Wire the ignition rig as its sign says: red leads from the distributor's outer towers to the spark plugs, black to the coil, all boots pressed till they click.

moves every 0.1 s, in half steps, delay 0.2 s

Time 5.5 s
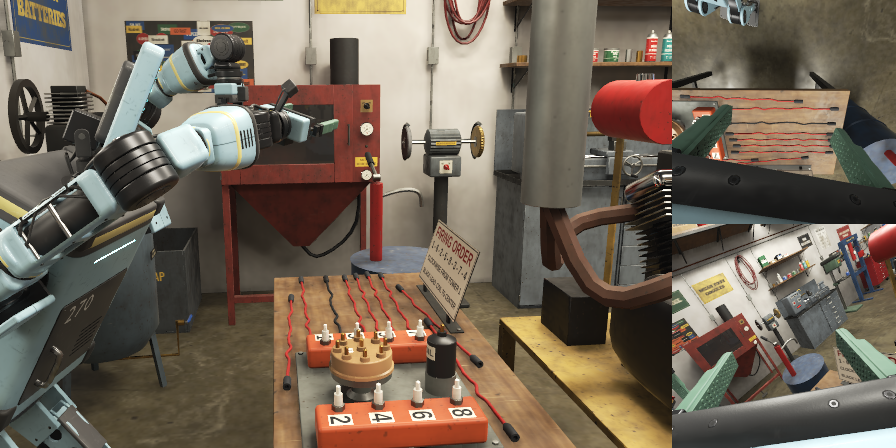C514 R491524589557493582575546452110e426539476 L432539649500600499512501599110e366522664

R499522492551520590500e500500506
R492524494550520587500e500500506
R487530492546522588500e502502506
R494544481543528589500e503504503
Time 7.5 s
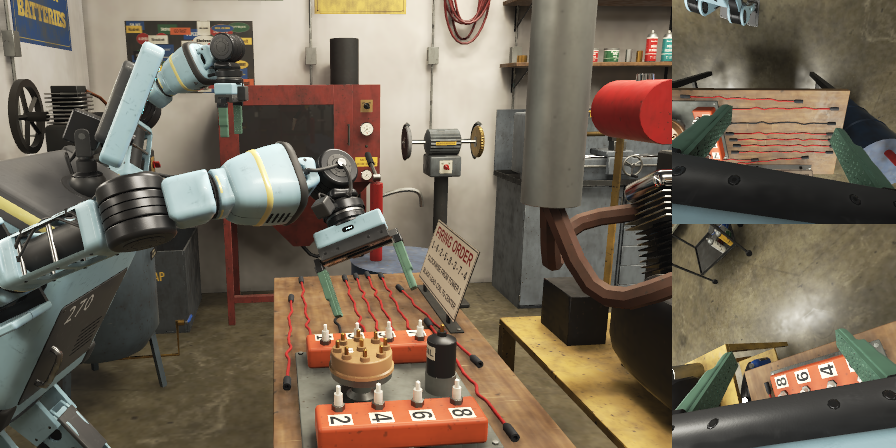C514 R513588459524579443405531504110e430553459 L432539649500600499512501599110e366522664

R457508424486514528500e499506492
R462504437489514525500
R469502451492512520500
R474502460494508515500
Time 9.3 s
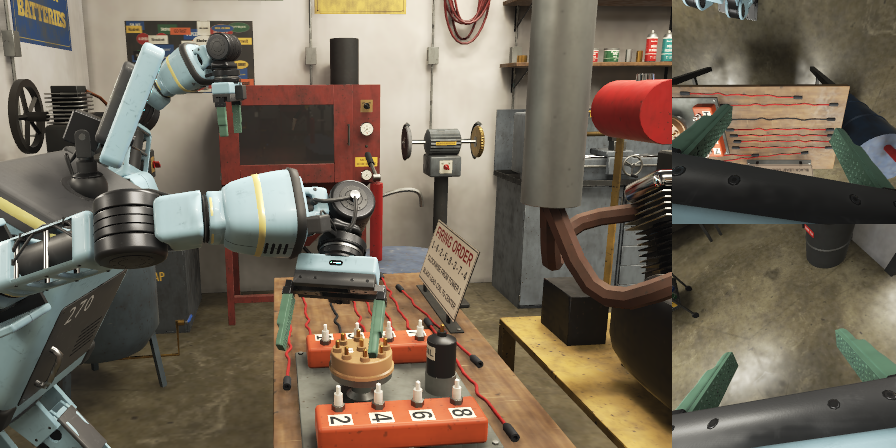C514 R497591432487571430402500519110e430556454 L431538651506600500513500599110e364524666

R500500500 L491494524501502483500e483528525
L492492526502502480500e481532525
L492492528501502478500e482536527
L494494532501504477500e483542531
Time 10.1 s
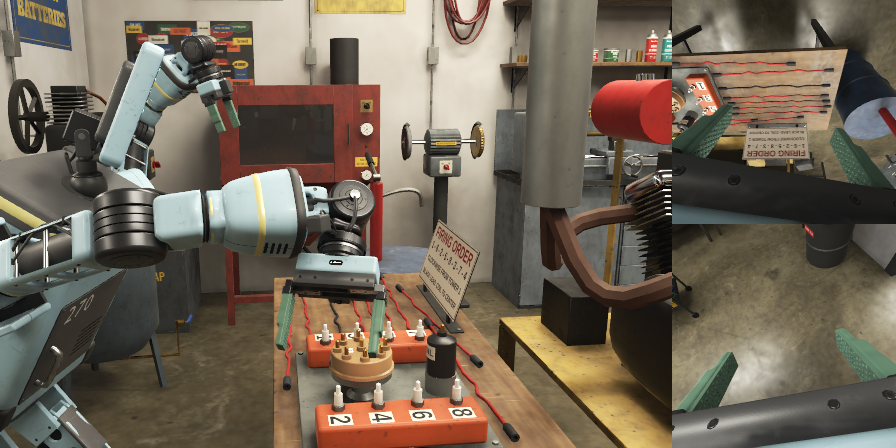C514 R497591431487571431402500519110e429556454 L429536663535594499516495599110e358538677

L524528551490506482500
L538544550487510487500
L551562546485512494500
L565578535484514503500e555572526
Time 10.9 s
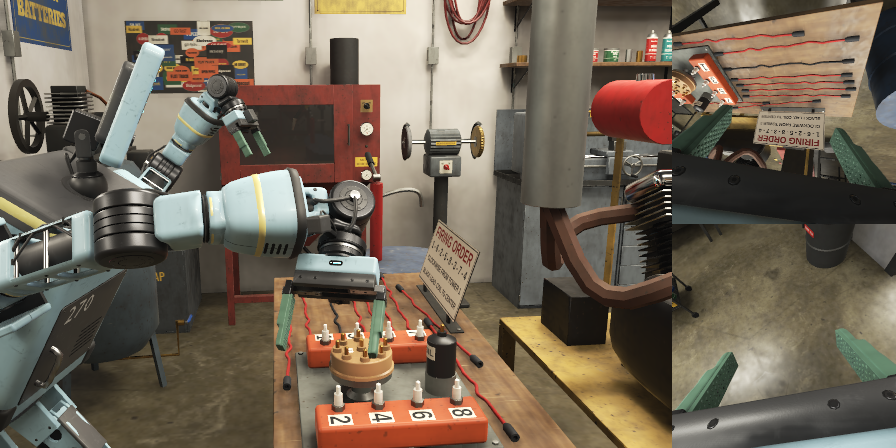C514 R497591432487571430402500519110e429556454 L450561680543586473534512593110e375572691

L593600456492530515500e595554489
Re500500500 L590596442497532516500e597544480
L588588428501534515500e595530474
L583580415504536513500e598522465
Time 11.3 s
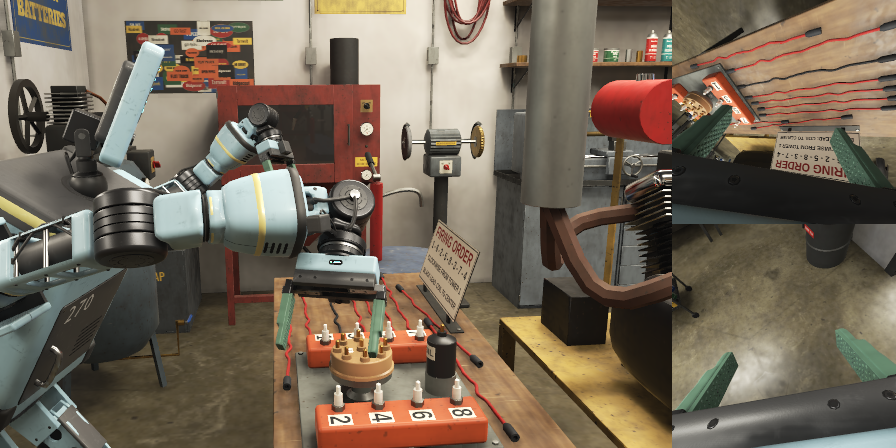C514 R498591432487571430402500519110e429556454 L469583671525588460553522582110e396583689

L577574409508536512500e595518457
L571566402512536511500e591512450
L564558396516538509500e589498445
L558550396520538508500e585492438
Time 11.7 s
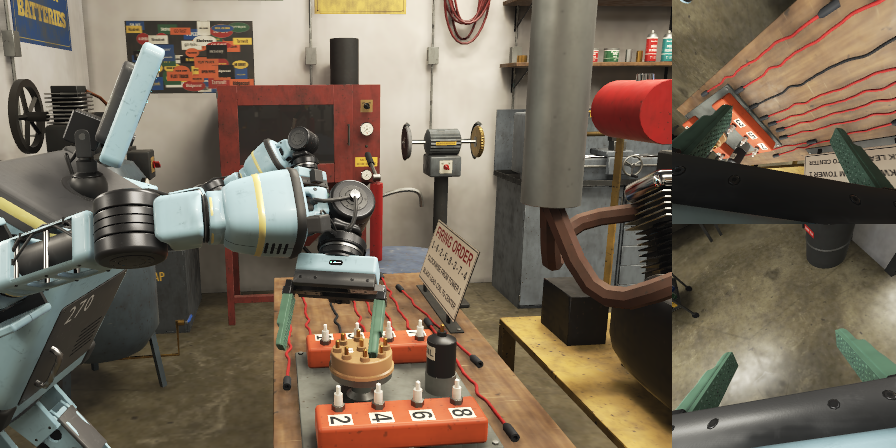C514 R497591432487571430402500519110e429556454 L486599650505592461571524566110e417587680

L549542401521538506500e581488433
L541536404525538504500e570478432
L535530410528536503500e563470430
L532522420530534502500e559468425
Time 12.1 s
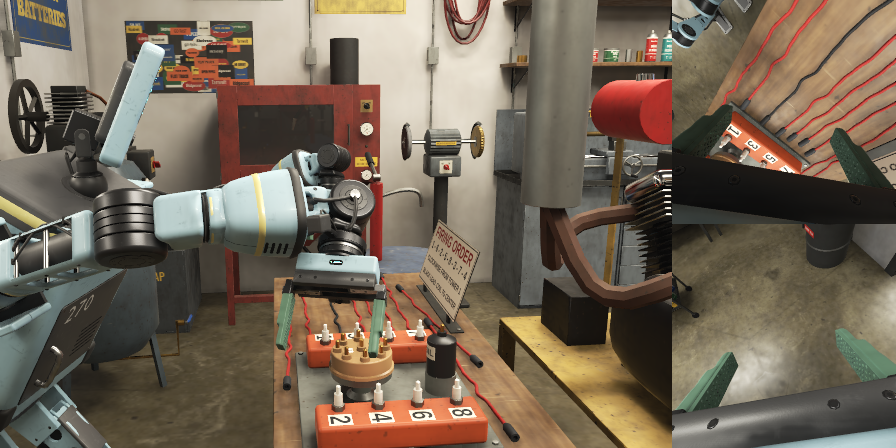C514 R498591432487571430402500519110e430556454 L497609628491597477587519546110e434584665

L527516430530532502500e549466426
L521512438532530502500e545464426
L519506449532528500500e536464431
L518502458532526500500e528466434
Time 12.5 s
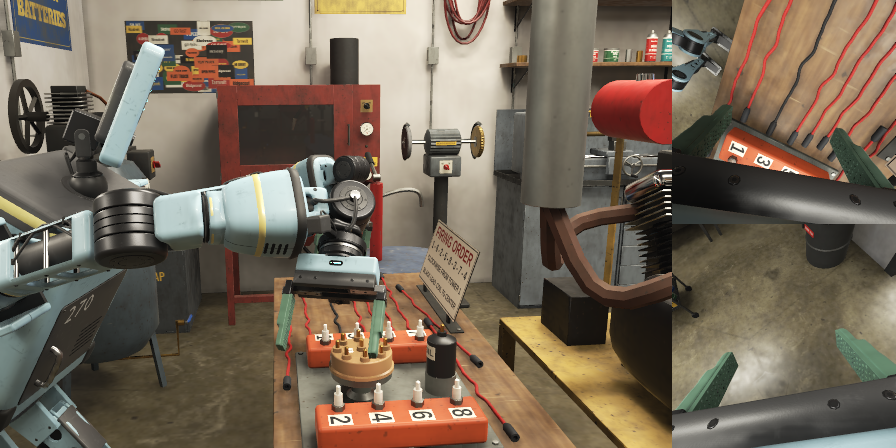C514 R498591431487571430402500519110e430556454 L503613612487599504596512527110e445577648

Re500498500 L518496465532524500500e522464434
L516494471534522499500e517468437
L514490478533520497500e512468443
L515480482531516498500e508466442
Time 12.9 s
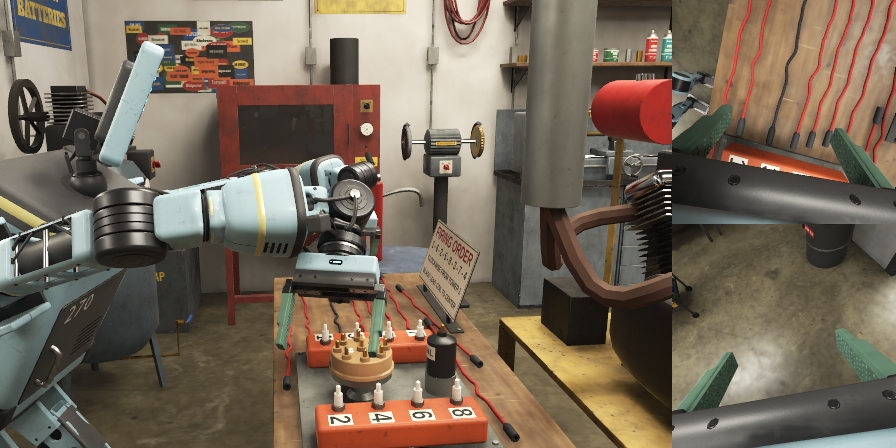C514 R497591432486571430402500519110e430556454 L507612605490595530599507511110e450570634

L512480485529514499500e504470448
L513476487527514497500e503474453
L512478492524512496500e500478462
L513474494522510497500e498478463
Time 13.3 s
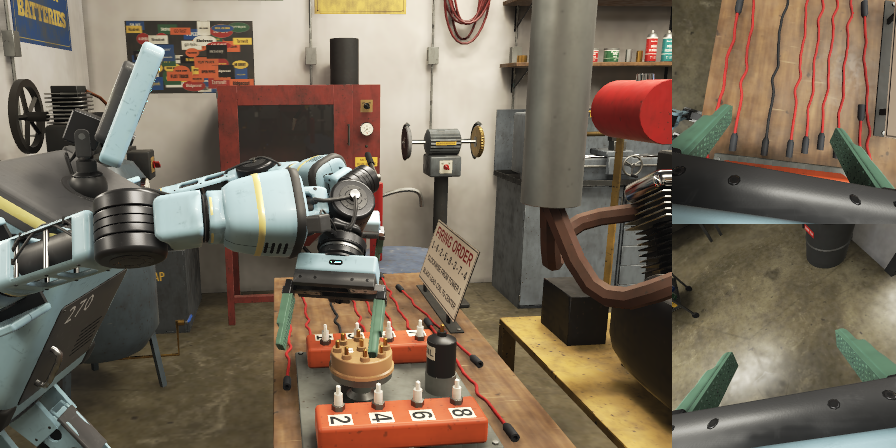C514 R497591431487571430402500519110e430556454 L509608601497586551600504500110e452563622

L511474494520508497500e497480465
L507478496518506496500e500482468
L507480496516504497500
L505482496514504497500
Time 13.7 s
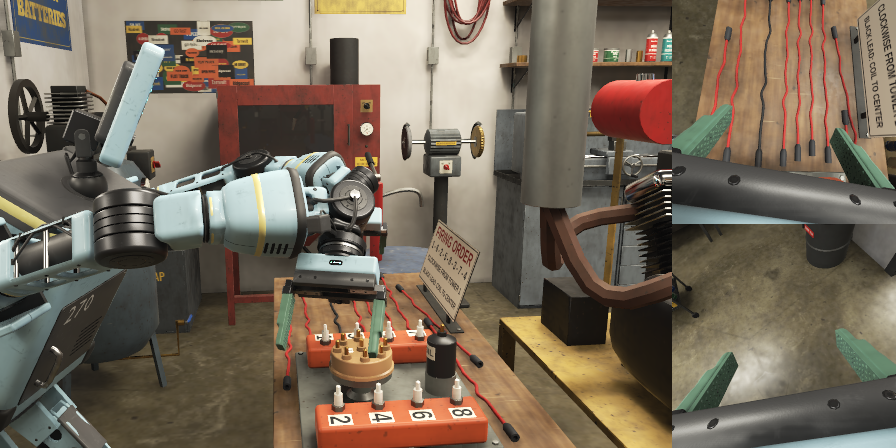C514 R497591431487571430402500519110e430556454 L512602600502577564600501495110e451559615

L503486497509504497500
L504490499506502498500
L502494499504500499500
hold
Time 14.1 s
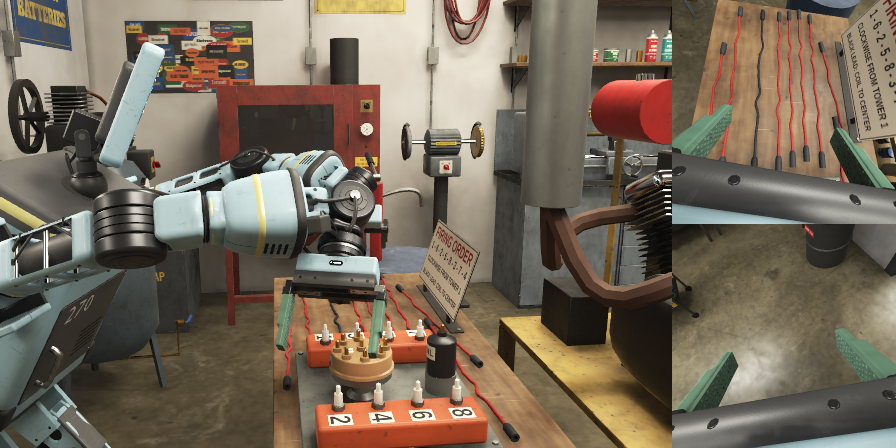C514 R497591432487571430402500519110e430556454 L513599600505572570600500492110e451557611

L500498500
hold
hold
hold
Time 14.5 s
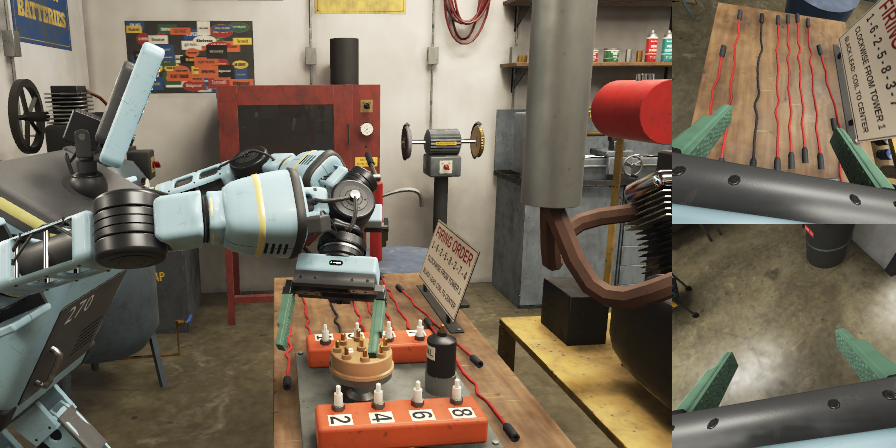C514 R497591432487571430402500519110e430556454 L513599600505571570600500493110e451557611

B506501503
B516502508
B529503513
L509508501501500502500 B540504518
B550506523
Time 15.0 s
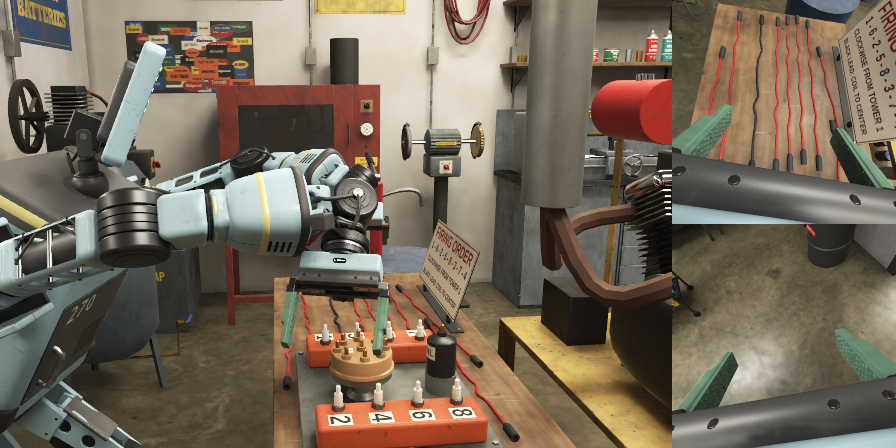C514 R503591434488571430402501518110e438556456 L515598602505571570600499494110e456557613

B557507526
B562508528
B563508529
B562508529
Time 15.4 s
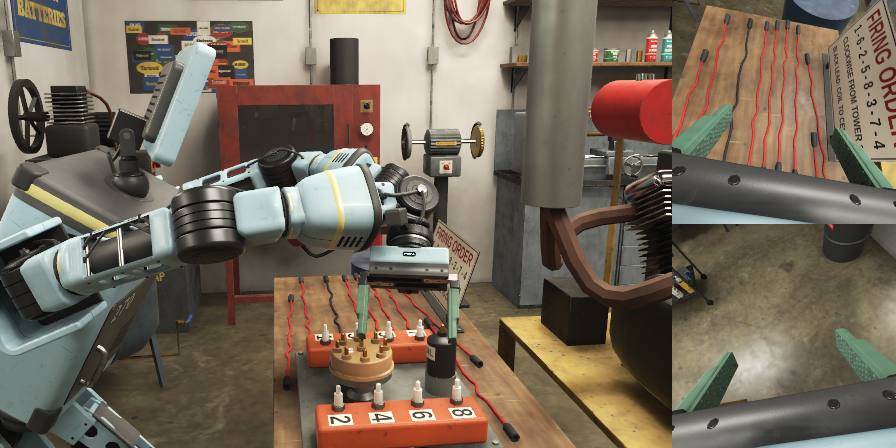C514 R534591445493571430401500511110e469556464 L535599614499571571600500501110e475557622

B560507528
B554507525
B546506521
B535504516
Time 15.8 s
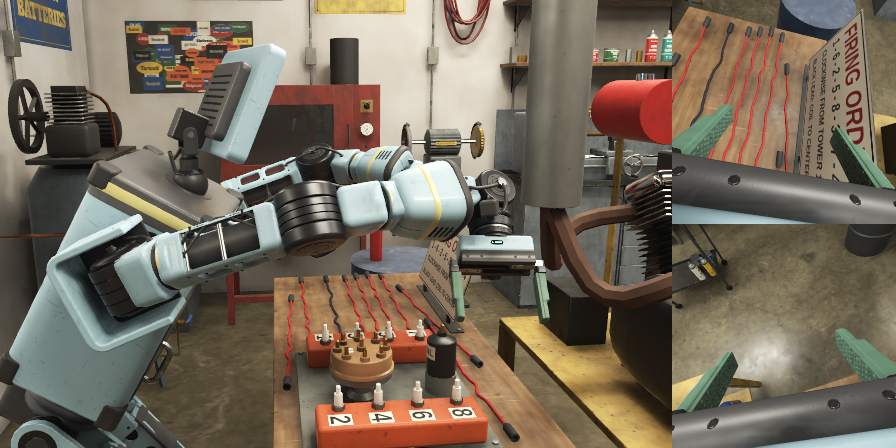C514 R570591463499571429400500502110e502556475 L556599631493571570600500510110e495557633

B523502511
B511501506
hold
L496496499
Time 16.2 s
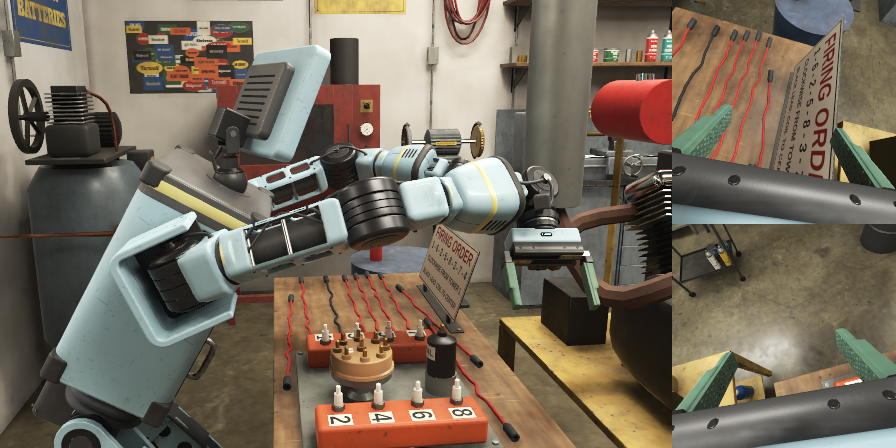C514 R588592473502571429400500498110e516556480 L566599640490571570599500514110e503557638

hold
hold
hold
hold
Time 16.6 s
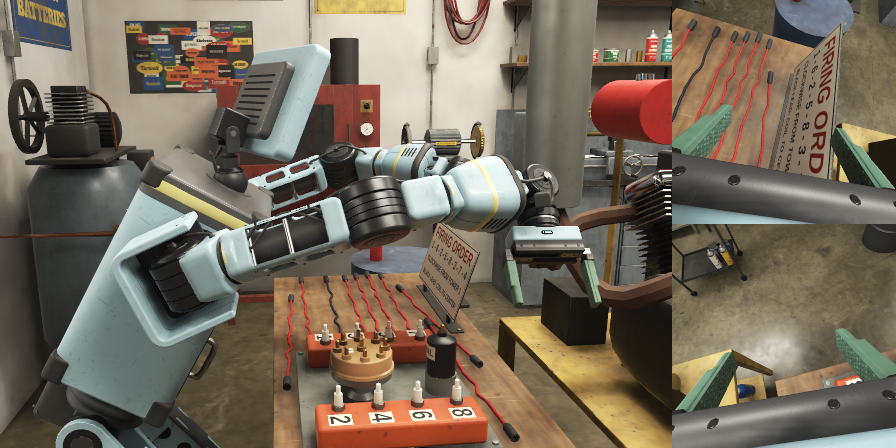C514 R587591473502571429400500498110e516556480 L565598640490571570599500514110e503557638

hold
R497510505500500500460 L498508494500500500460
R497526509500500500460 L497522491500500500460e499500498
R493546517500500500460 L492538484500500500460e501502497
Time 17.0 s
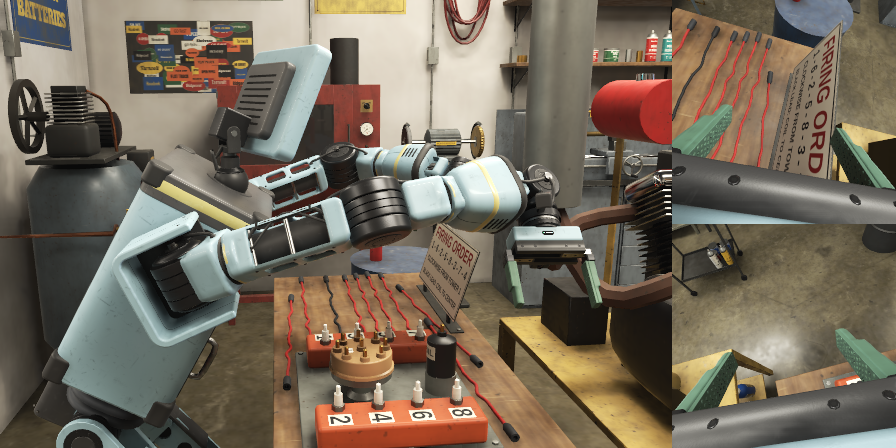C514 R587591473502571429400500498110e516556480 L565599640490571570599500514110e503558638

R491562522500500500460 L488552477500500500460e504510499
R489576529500500500460 L485566469500500500460e508522497
R486586534500500500464 L484576465500500500460e509530497
R485594537 L483580463500500500472e514536491
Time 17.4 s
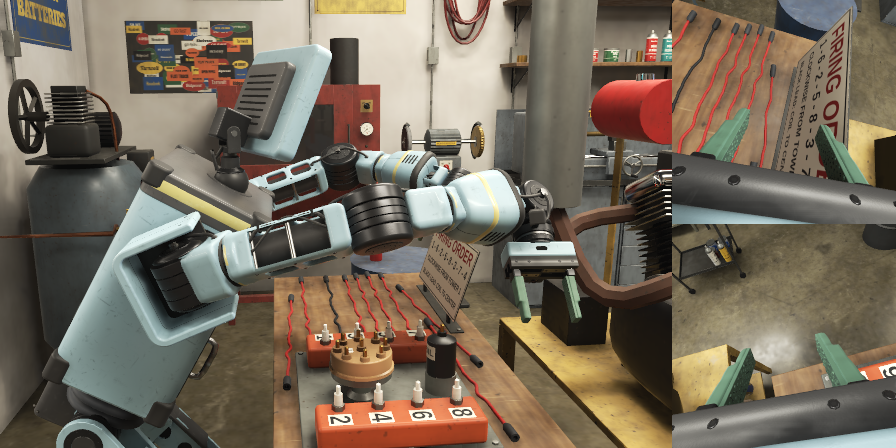C514 R585602477502571429400500498054e517561479 L563608636490571570599500514060e504560637

R485592537 L483578463e510536492
R486592539 L485578461e512540485
R484590541 L488578458e513540477
R483586544 L495578453e514544461
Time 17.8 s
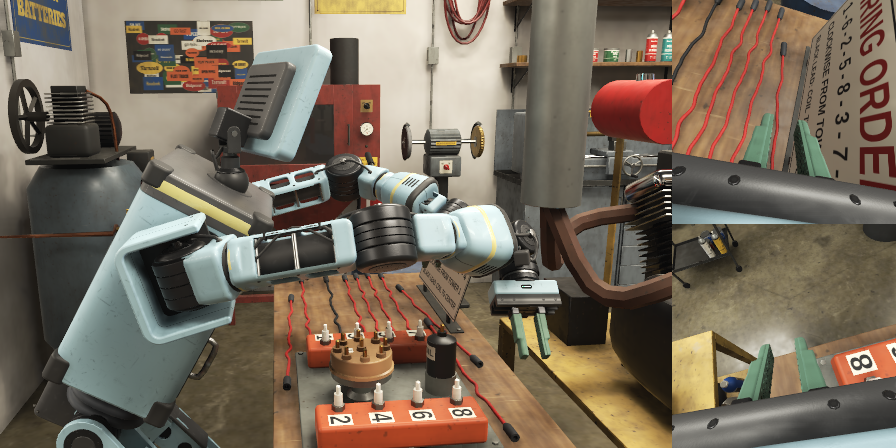C514 R582622485502570429400500497025e520570481 L560625628490571570599500514024e507568635

R482580548 L501572447
R483568550 L507560447
R484554546 L511550450
R487540536 L509536463
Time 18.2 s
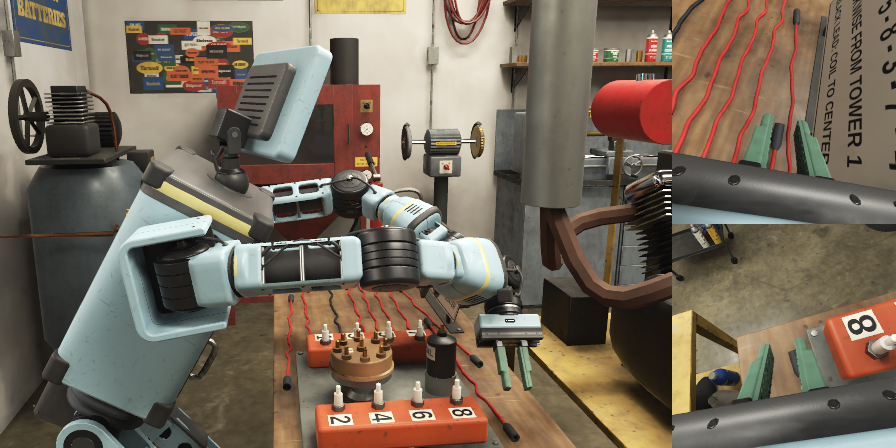C514 R579639494502570429400500497025e521578486 L559640619490570570599500514024e509576628

R491526522 L506524475
R496512512 L502510489
hold
hold
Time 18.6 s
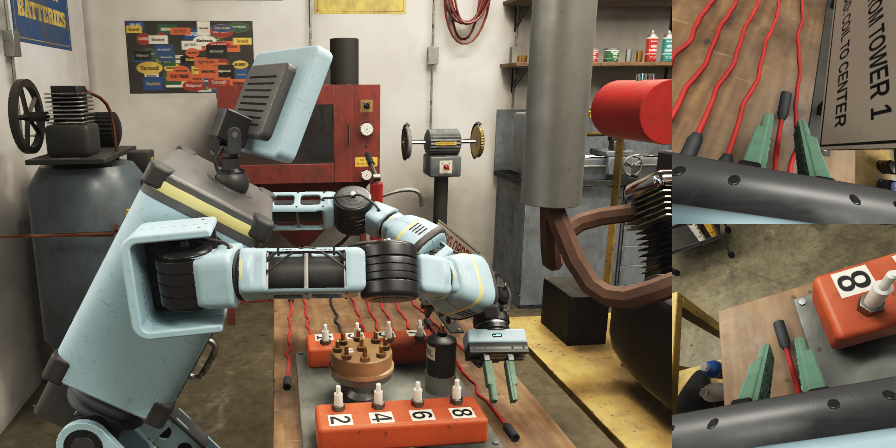C514 R576648502502571429400500497025e522584492 L561649610490571570599500514024e510584618

L500500500
R501500496500502500503 L501502502
R504510486 L499508515
R504520473e501506489 L494516532
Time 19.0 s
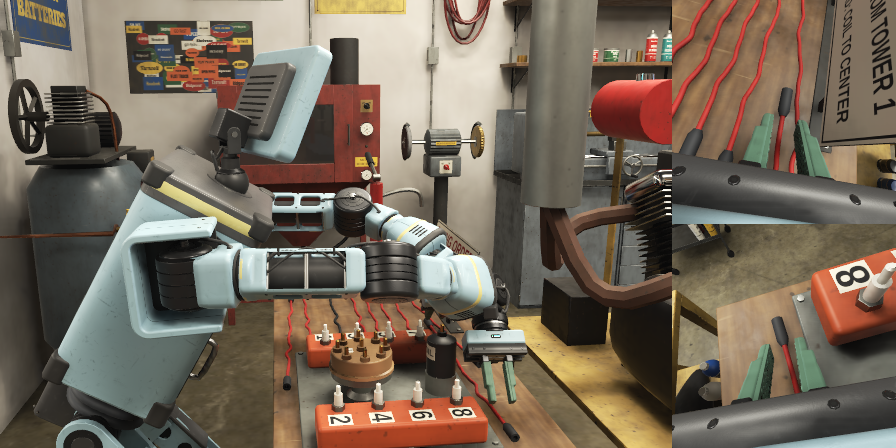C514 R576649502502571429400500498025e522584492 L561649610490571570599500514024e510584618

R505530465e499508484 L491524543500502500500
R506532462501502502500 L493528547
R503526472 L494524532
R502514487 L496514514
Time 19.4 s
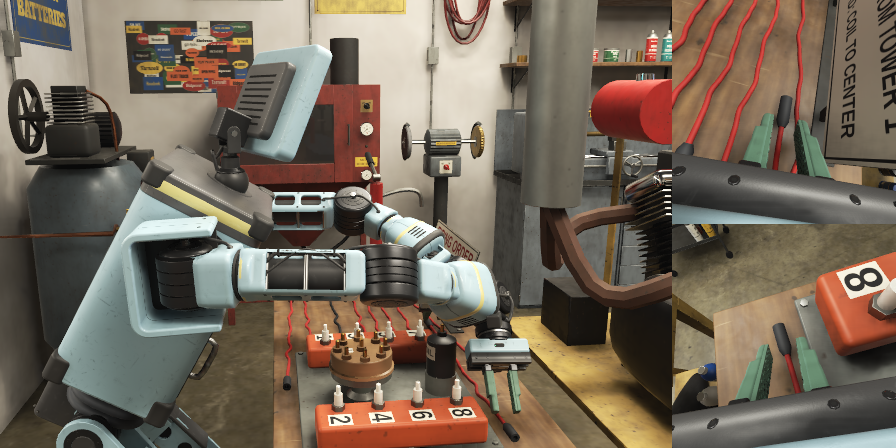C514 R577653496501571429400500499028e522586489 L559652617491571570599500513024e510584625

R500508494 L495506504
L491504503
R499502498 L492502501
R500502500 L494502500
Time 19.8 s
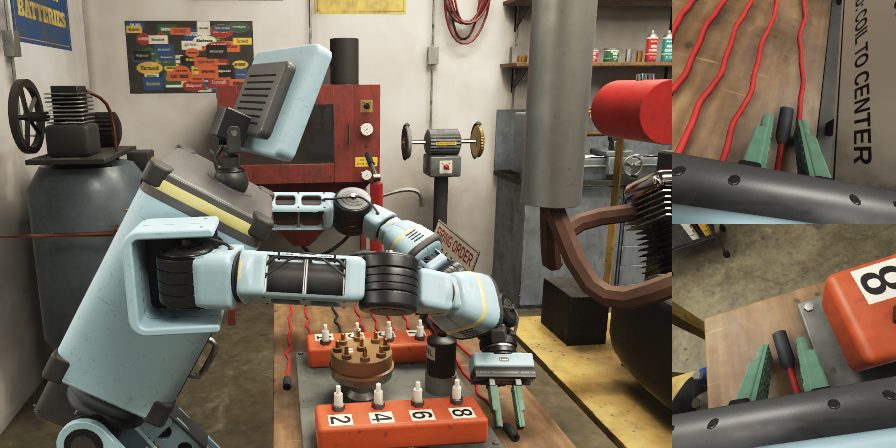C514 R578657493500571429400499499028e522588488 L558656620491571570599500513024e509585628

R500510500 L496512499
R500514500 L497520499
R500510500
L502504499
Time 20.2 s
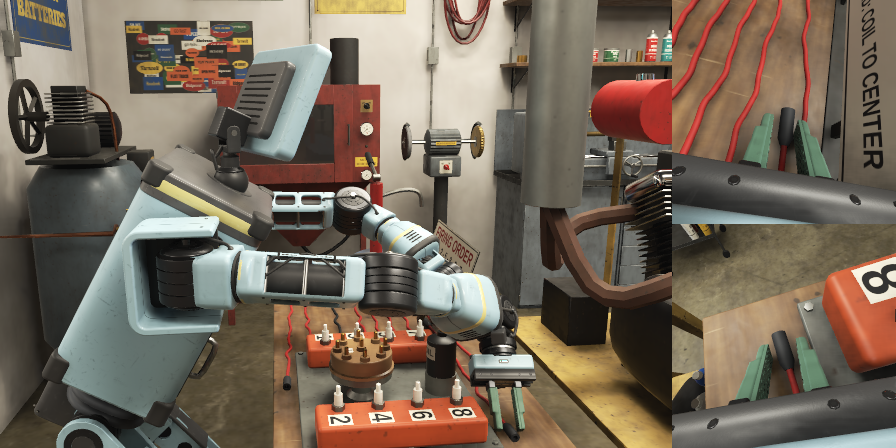C514 R578658493500571429400500499028e522589488 L557657621491571570599500513024e509586628

hold
hold
R500508500503500501472 L502502499500500500475
hold
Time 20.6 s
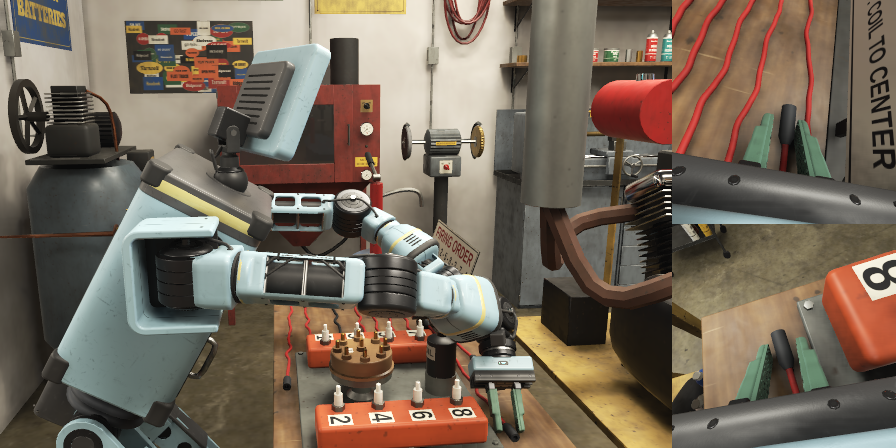C514 R578658493501570429400500499028e522589488 L557658620491571570599500513024e509587628

hold
hold
R496508499501500502500
hold
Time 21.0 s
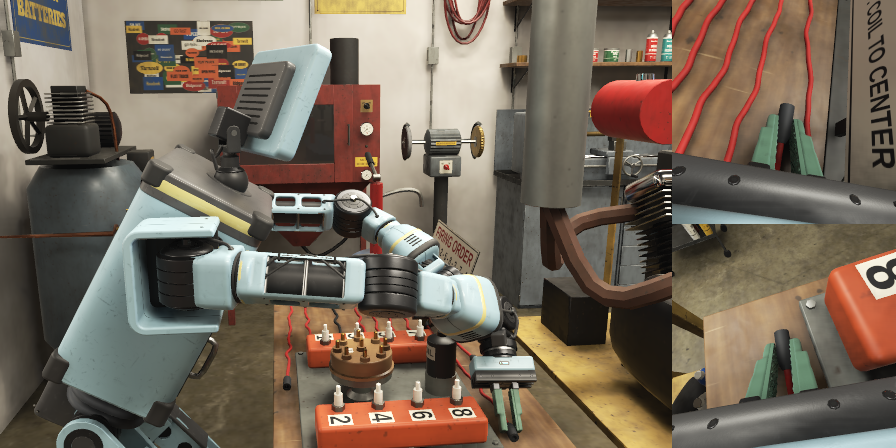C514 R578658493501571429400501499015e522589488 L557658620491571570599500513014e509587628

R496504501 L500498500
R496496501 L500492500
R498480501 L501478496496500501500
R504460501506500500500 L498460488494500500500e497464509
R512446498515500501500 L494442483487500498500
R517436494522500501500 L490428476478500497500
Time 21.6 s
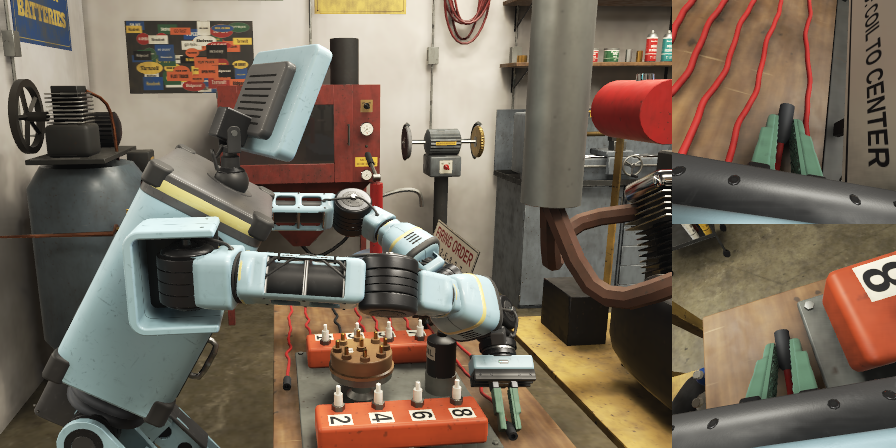C514 R578655493501571430400500499015e522586486 L557655620491572569599501513014e509583629

R525430487528500503500e492452463 L486418471472500497500
R530430483535498503500 L483414468467500496500
R534428482539498502500 L482410466463500496500
R532430483539498502500 L480410465463500496500e473452551
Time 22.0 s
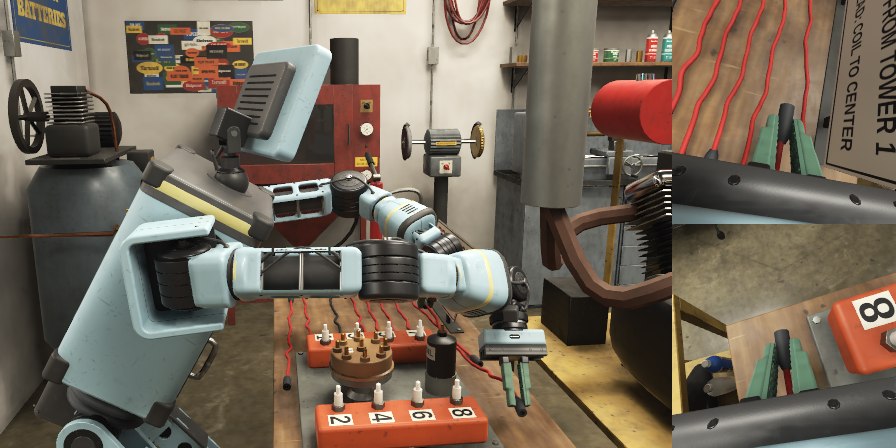C514 R583641491500583444400499499015e520576479 L554639614493583556599500512014e506570639

R530428483537500502500 L478412461463500496500e474456542
R526434483537500502500 L478420455463500496500e476466535
R518442485537498502500 L477428444463500496500e480478530
R505454490536498501500 L473442431463500498500e489486516
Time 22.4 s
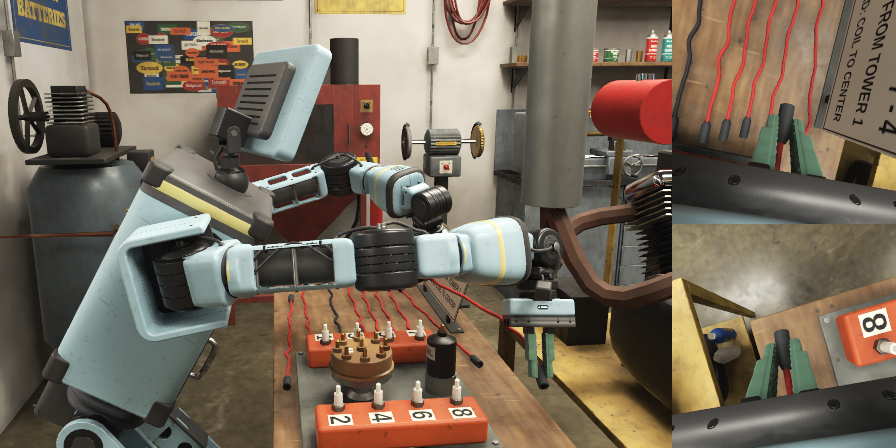C514 R589625487499595470400498497015e519572474 L549620606496595530599500512014e501561648

R492466496536498501500 L471458419463500498500e493494511
R479478501537498502500 L469474407463502496500e501502502
R468486505537498502500 L469486401463502496500e504508499
R458496508537500504500 L470496398463500496500e507514496
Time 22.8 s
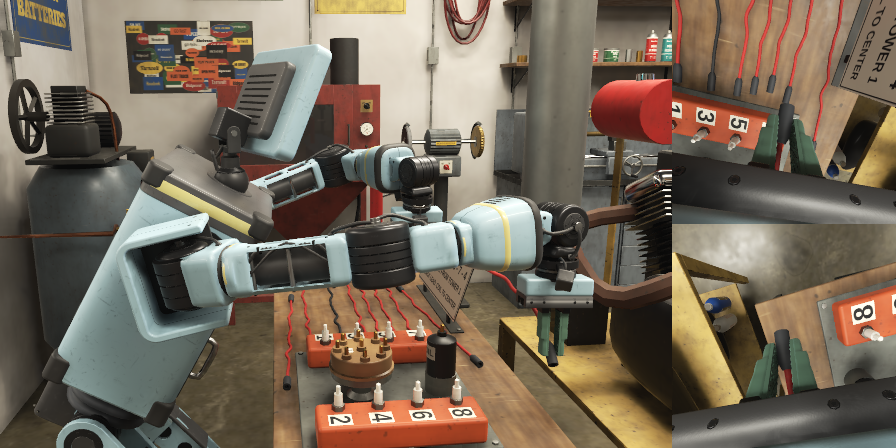C514 R589616485499600497400499495015e515570465 L543608590499600503599501512014e499559651

R449504511537500504500 L471506400463500496500
R440512516537498504500 L471516400463500496500
R434514518539498504500 L473518400463500496500
R432518519539498504500e445532424 L472520398460500494500e513534487
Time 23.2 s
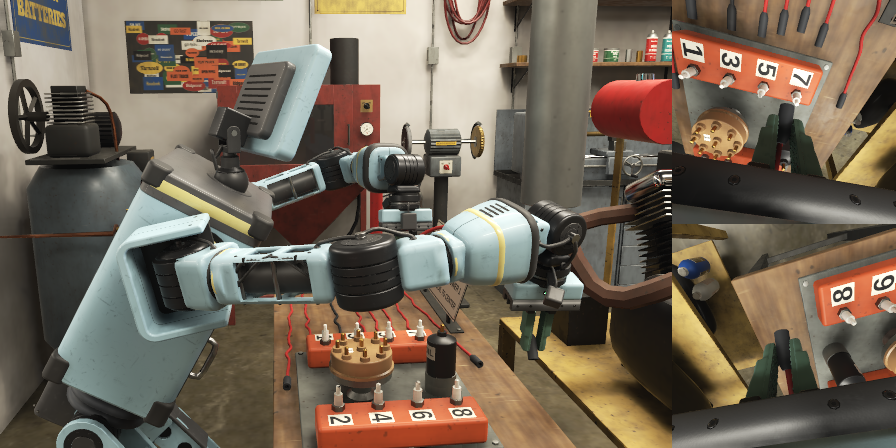C514 R580616488497597525400499494015e508574448 L536608568502597475599501511014e501564650

R434516516539498504500 L470520398460502494500
R434516518539498504500 L471520400462502494500
R438516517537498502500 L475518407465500495500
R446516516532498502500 L478518417467500496500
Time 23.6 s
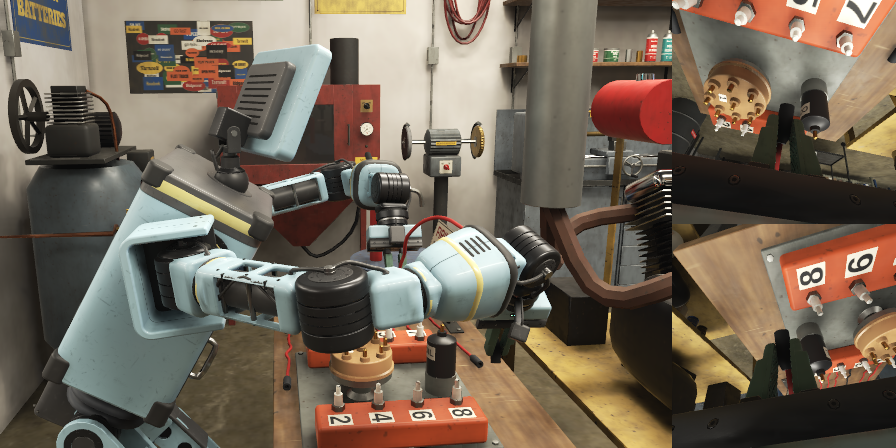C514 R565619492495586551400499492015e496582433 L529613546505586449600501510014e504573647

R458510512524500502500 L483514436474500498500e509530482
R471506508516500503500 L488510458482500498500
R485504505511500501500 L492504475491500499500
L497502491
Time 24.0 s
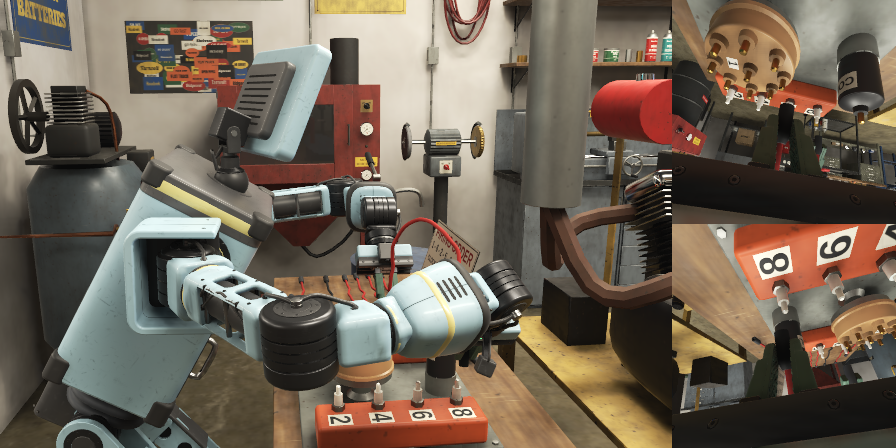C514 R555622495494573568400500491015e487587426 L525616529506573431600501510014e506580643

hold
hold
hold
hold
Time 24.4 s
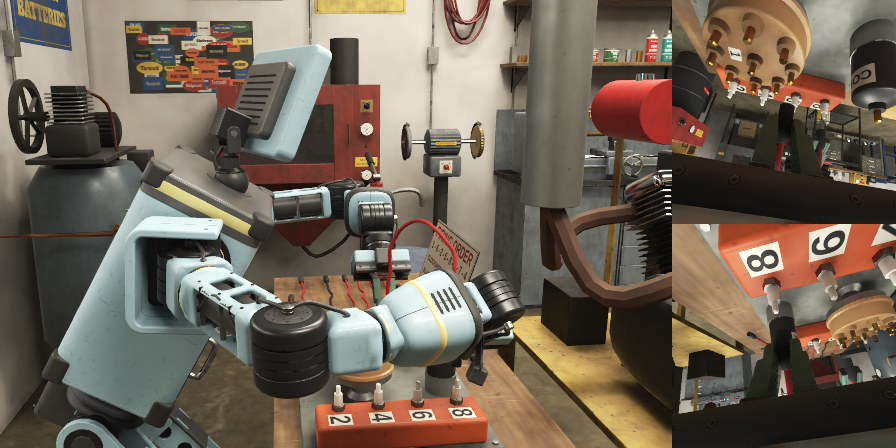C514 R554622495494570571400500491015e486587425 L524617527506571430600501510014e506580642

hold
R500512500 L499512503
R503522501 L495524504
R503528501 L496528501
R502524499 L498526501
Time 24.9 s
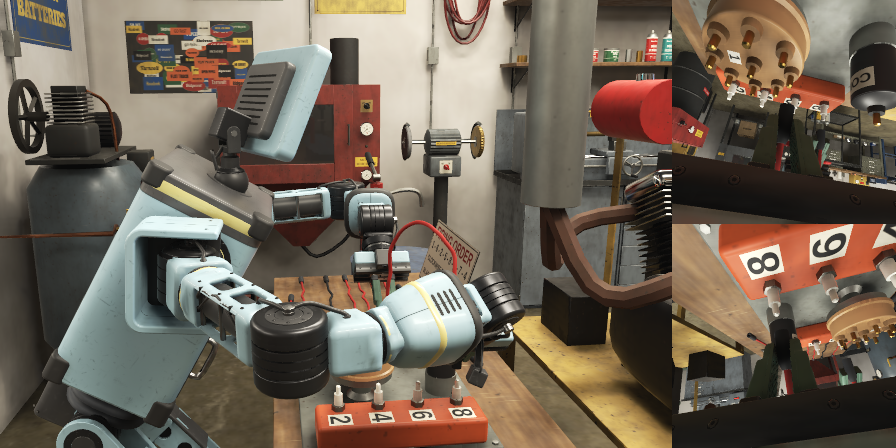C514 R554625495494571571400500491015e487588425 L524619528506571430600501510014e506582642

R499522498e503500501 L500524500
R500520500 L500520500
R500520500500500500500 L500518500
R498522501 L500522500
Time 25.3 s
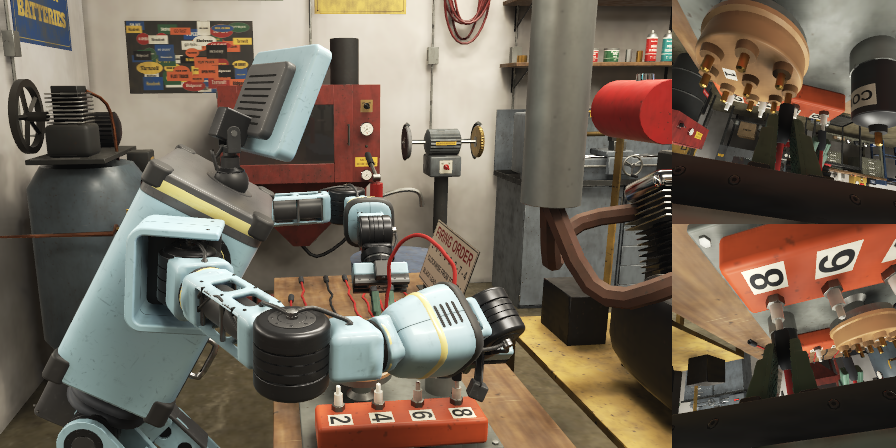C514 R554629495494570571400501491015e487589425 L523624528506571429600501510014e506585643

R499518498 L500518500
hold
hold
hold
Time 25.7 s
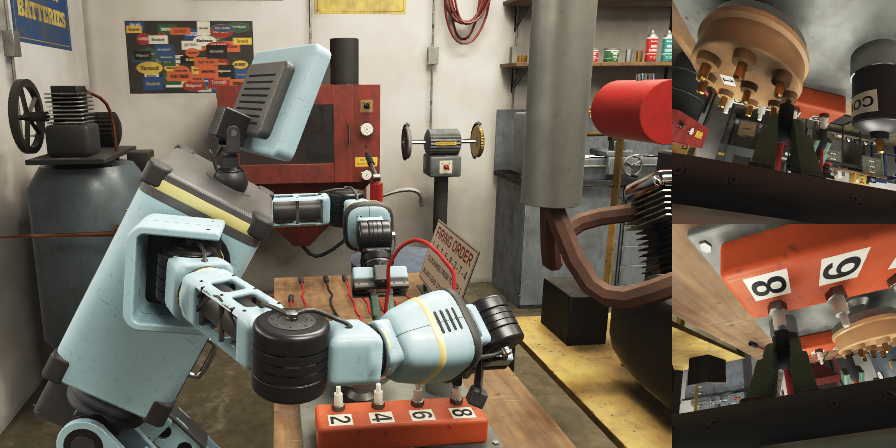C514 R554631495495570571400501491015e487590425 L523625528506570429600501510014e506586643

R498526501 L502526499
R498540501 L502540499
R498548501 L502548499
R498548501 L502554499e502514493
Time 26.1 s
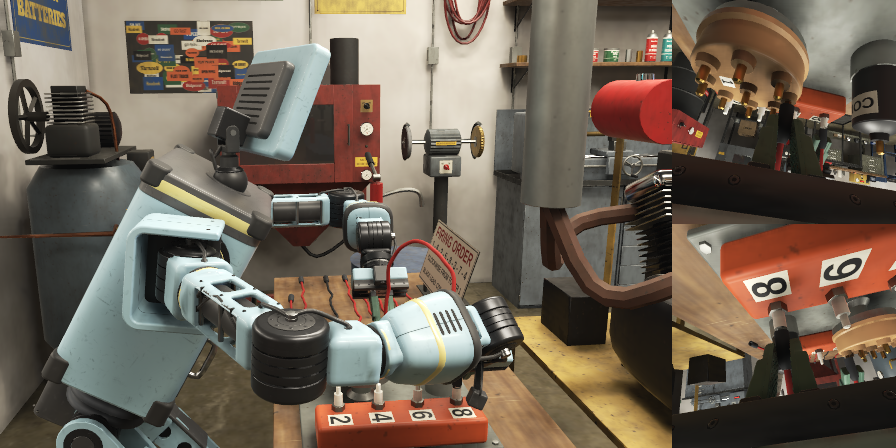C514 R554633495495570572400502491015e487590425 L523626528507569428600500510014e506587643

R498550501 L502552499508500504500e503510491
R498546501 L502546499
R498528501 L502528499
R498510501 L502510499
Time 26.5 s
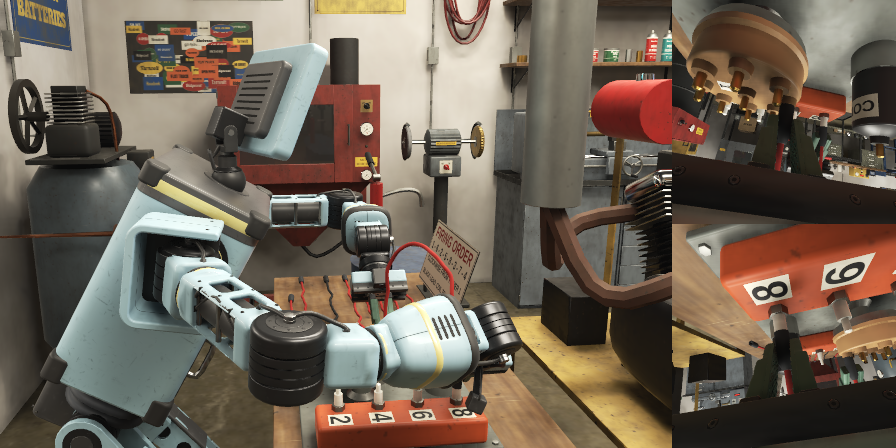C514 R554633495495569573400502491015e487591425 L523627528508567426600499510014e506588644

R497504499 L502504499
hold
hold
R500500500500500500500 L500500500500500500500
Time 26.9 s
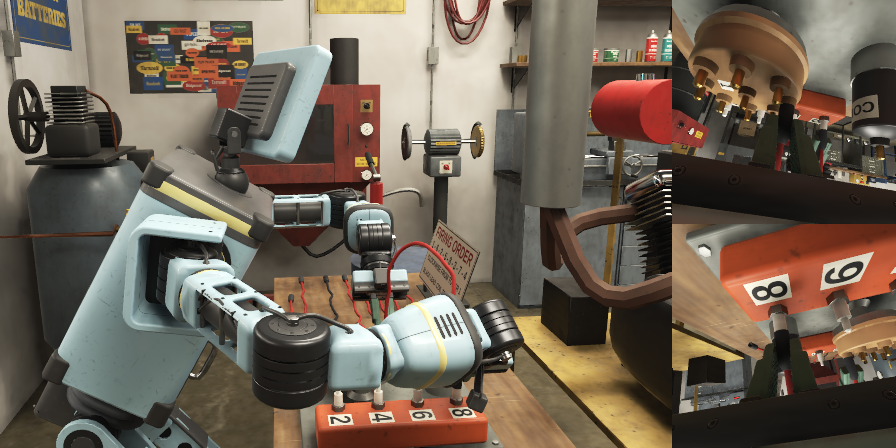C514 R554633495494570571400501491015e487591425 L523627527506570429600501510014e506587643

hold
hold
hold
R500500500500500500510 L500500500500500500511
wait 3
